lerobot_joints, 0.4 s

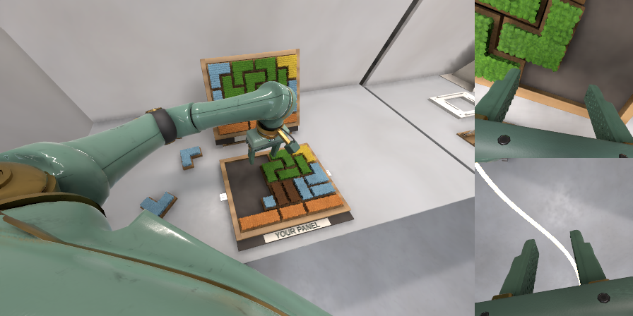R joints 110 117 -95 136 -131 120 -95, 247 -469 143, 0 0 -100, 96 -29 1, 36. L joints 69 23 -64 102 115 -136 -13, 467 90 61, 0 0 -100, -74 67 0, 71. Torso joints 289. Base. Head 26 54. Camera 152 31 486, 52 25 -81, 43 -90 0
{"right_j1.pos": 110.4, "right_j2.pos": 117.0, "right_j3.pos": -94.6, "right_j4.pos": 135.6, "right_j5.pos": -130.8, "right_j6.pos": 119.7, "right_j7.pos": -95.4, "right_grip.pos": 33, "left_j1.pos": 68.8, "left_j2.pos": 23.5, "left_j3.pos": -64.4, "left_j4.pos": 102.5, "left_j5.pos": 115.0, "left_j6.pos": -135.6, "left_j7.pos": -12.9, "left_grip.pos": 65, "t1.pos": 288.6, "forward.pos": 0.0, "left.pos": 0.0, "turn_left.pos": 0.0, "pan.pos": 25.7, "tilt.pos": 54.4}

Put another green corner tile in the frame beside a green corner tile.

{"right_j1.pos": 110.4, "right_j2.pos": 117.0, "right_j3.pos": -94.4, "right_j4.pos": 135.6, "right_j5.pos": -130.7, "right_j6.pos": 119.9, "right_j7.pos": -95.5, "right_grip.pos": 33, "left_j1.pos": 64.5, "left_j2.pos": 44.0, "left_j3.pos": -60.6, "left_j4.pos": 116.3, "left_j5.pos": 117.0, "left_j6.pos": -130.4, "left_j7.pos": -0.4, "left_grip.pos": 65, "t1.pos": 287.9, "forward.pos": 0.0, "left.pos": 0.0, "turn_left.pos": 0.0, "pan.pos": 25.7, "tilt.pos": 54.4}
